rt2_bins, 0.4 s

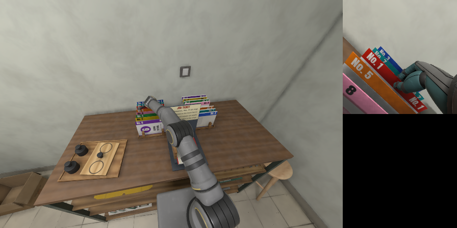R 734 185 146, 29 0 -96, 96 -1 29, 0, tips 13 38 104, 18 44 105, 4 45 105. Base. Camera 23 145 695, 73 -13 -67, -17 -99 0

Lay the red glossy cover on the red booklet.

0 125 128 178 128 103 127 255 128 128 128 128 128 128 128 127 128 128 128 128
